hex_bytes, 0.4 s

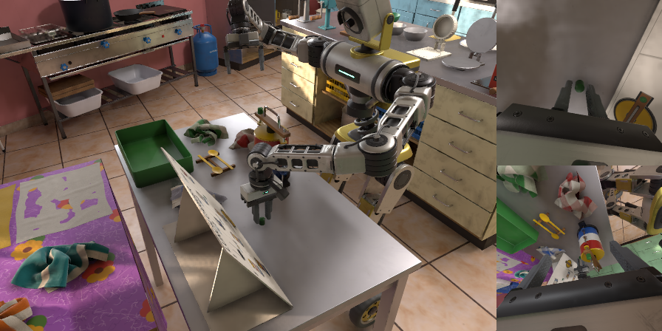R -25 449 1295, 9 91 -41, 98 0 22, 110. L 15 731 821, 0 100 0, -89 0 -45, 28. Base. Camera 757, -2 56 83, 100 4 0

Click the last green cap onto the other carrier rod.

80080080080080080000080D7F988A800800800BFF800800800
